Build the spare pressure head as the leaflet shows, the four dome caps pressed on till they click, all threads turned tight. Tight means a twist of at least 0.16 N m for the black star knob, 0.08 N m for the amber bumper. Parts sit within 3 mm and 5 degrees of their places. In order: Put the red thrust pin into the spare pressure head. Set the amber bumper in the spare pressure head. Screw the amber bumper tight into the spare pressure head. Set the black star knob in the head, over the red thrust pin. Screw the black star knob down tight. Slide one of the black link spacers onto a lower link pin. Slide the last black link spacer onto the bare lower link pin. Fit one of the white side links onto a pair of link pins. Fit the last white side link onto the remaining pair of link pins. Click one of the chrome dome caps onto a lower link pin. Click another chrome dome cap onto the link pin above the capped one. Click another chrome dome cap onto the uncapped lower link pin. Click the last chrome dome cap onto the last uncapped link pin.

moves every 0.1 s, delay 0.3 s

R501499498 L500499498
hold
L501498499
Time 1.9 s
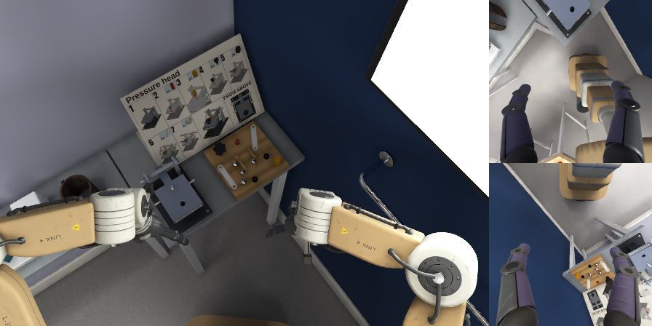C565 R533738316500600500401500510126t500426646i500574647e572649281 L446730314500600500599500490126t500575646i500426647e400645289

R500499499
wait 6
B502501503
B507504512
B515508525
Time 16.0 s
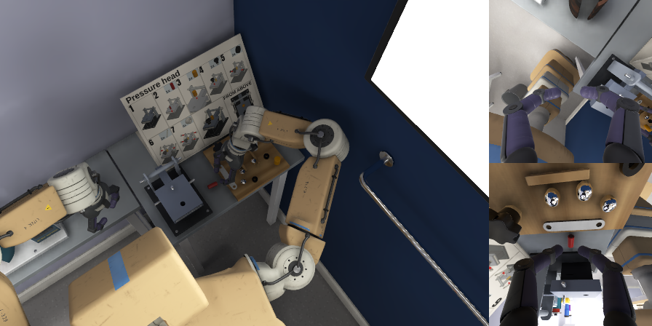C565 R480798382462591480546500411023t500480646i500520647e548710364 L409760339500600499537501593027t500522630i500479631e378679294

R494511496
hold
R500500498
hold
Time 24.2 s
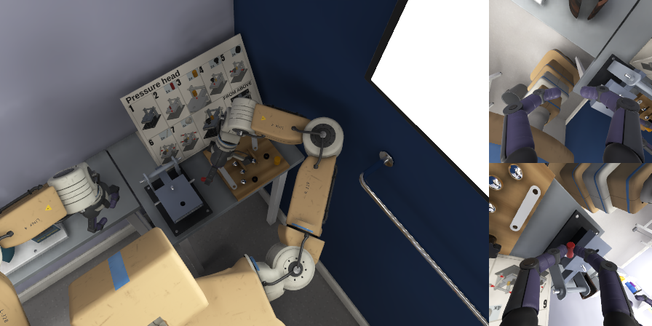C565 R473779372464588468470457415008t500487646i500512646e546707364 L409760339500600499537501593027t500522630i500479631e378680294

R488493484471531486500
R487495484470530484500t500504499i500495498
R487496485470528484500
R487497486469528484500
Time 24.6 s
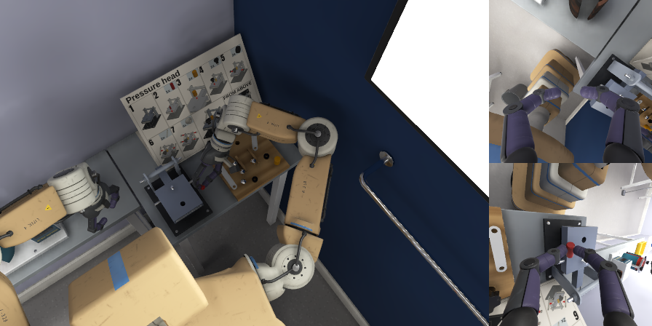C565 R468776365460579453430441460008t500487646i500512646e543711366 L409760339500600499537501593027t500522630i500479631e378679294

R487498487468527484500t500503498
R486500488468525483500t500503499i500496499
R485502490467523483500t500497501i500504501
R486504494473518486500
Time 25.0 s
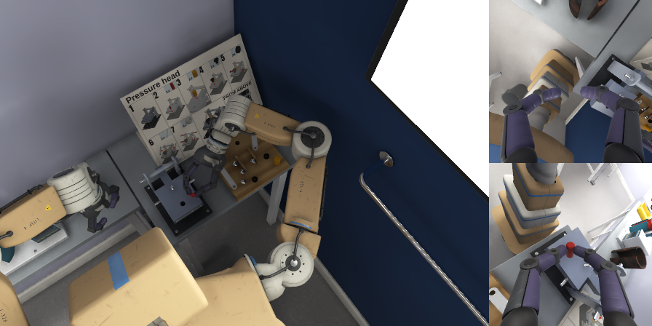C565 R463774359454564439413455519007t500487646i500511646e541719368 L409760339500600499537501593027t500522630i500479631e378679294

R491503497486510493500t500498501i500504501
hold
hold
R500498498500500500500
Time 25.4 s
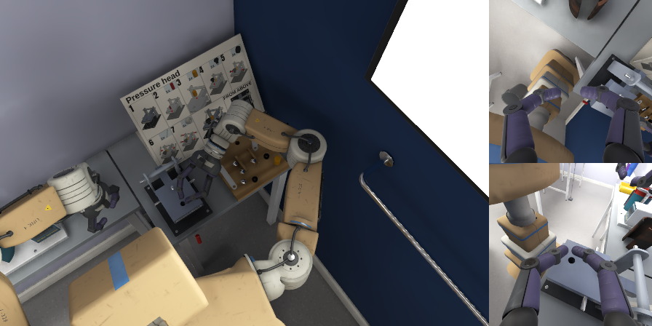C565 R457775356445546430420493559006t500488646i500510646e539731368 L409760339500600499537501593027t500522630i500479631e378679294

hold
R499499498
hold
hold
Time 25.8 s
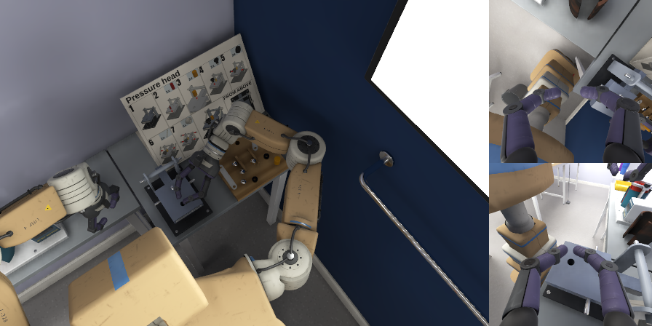C565 R456775356444544430421497562008t500487646i500512646e539732368 L409760339500600499537501593027t500522630i500479631e378679294

hold
B494502500
B481506500
B466510500
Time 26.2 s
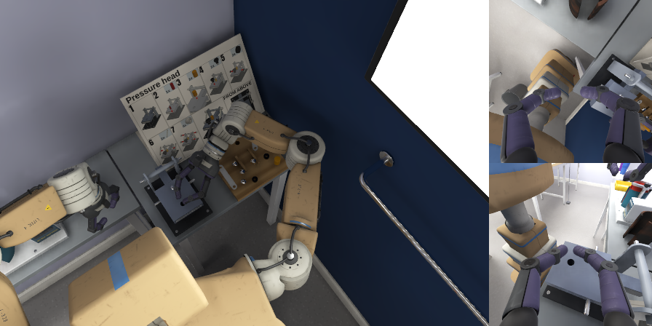C565 R456775356444544430421497562008t500487646i500512646e539733368 L409760339500600499537501593027t500522630i500479631e378679294

B453513500
B447515500
B446516499
B453514499
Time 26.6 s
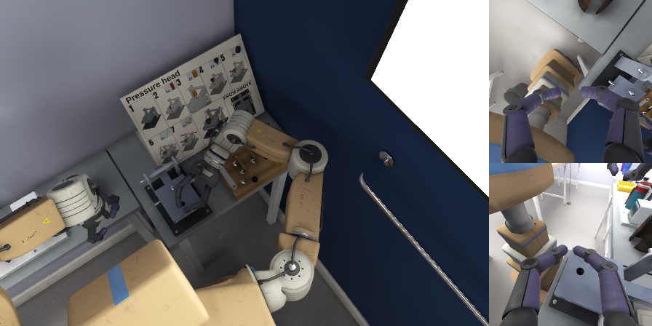C565 R457776346444544430421497562008t500487646i500512646e541733361 L410760329500600499537501593027t500522630i500479631e378679286

B461512500
B477507500
hold
hold
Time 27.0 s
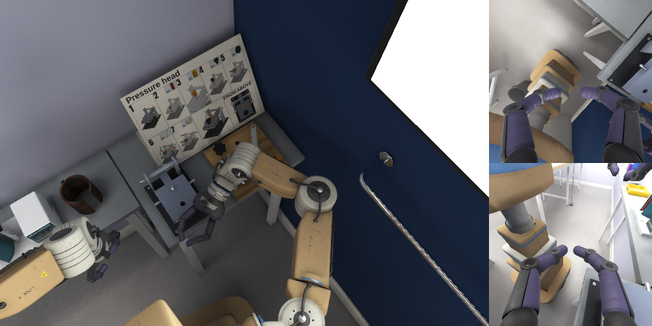C565 R460775323444545430421497562008t500487646i500512646e543733338 L413760306500600500537500593027t500522630i500479631e382679264

hold
hold
hold
hold
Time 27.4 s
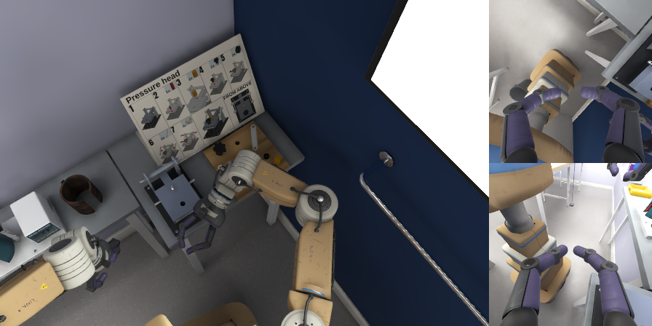C565 R460776320444544430421497562008t500487646i500512646e543732332 L414761304500600499537501593027t500522630i500479631e383680258

hold
hold
hold
hold
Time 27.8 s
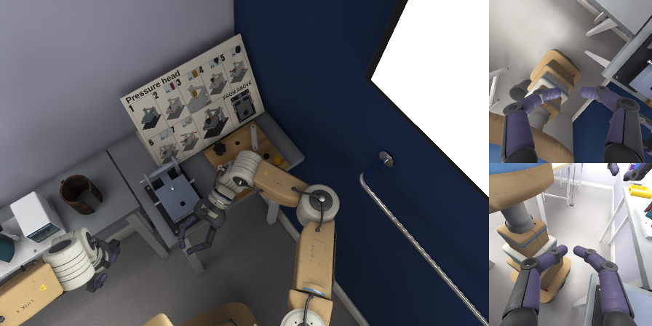C565 R460775320444544430421497562008t500487646i500512646e544733332 L414760303500600500537500593027t500522630i500479631e382679258

hold
Rt500494502i500506502
Rt500476506i500524506
Rt500454504i500543504
Rt500449498i500551499
Rt500466495i500540495
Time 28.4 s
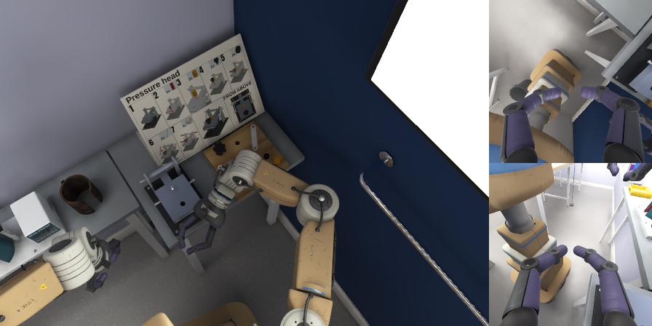C565 R460775320444544430421497562011t500486647i500513647e544732332 L414760303500600499537501593027t500522630i500479631e382679258

Rt500481495i500522495
Rt500492497
hold
R500499498t500504499i500498499
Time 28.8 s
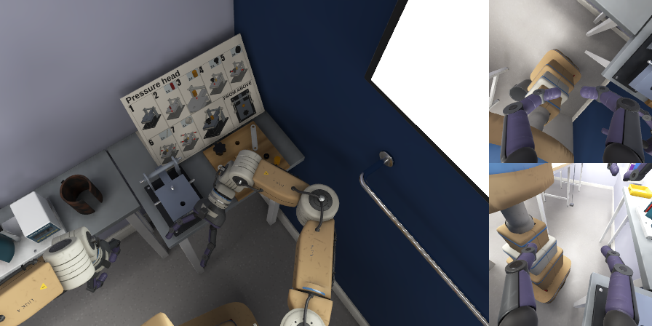C565 R460775320444544430421497562117t500432649i500565650e544732332 L414760303500600499537501593027t500522630i500479631e382679258

R507506494504500504500t500513500i500489499
R516514488510501508500t500513500i500489500
R522522485519502516500t500511500i500489500
R524527484528502522500t500507500i500489500
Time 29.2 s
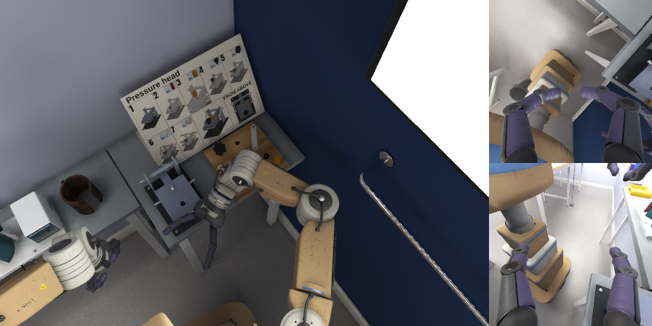C565 R460775320444544430421497562126t500426646i500573647e544733332 L414760303500600499537501593027t500522630i500479631e382679258

R521529486534498524500t500505500i500489500
R518529488538494523500t500505500i500489500
R514528490537488519500t500506500i500489498
R513527492537483516500t500507500i500489494
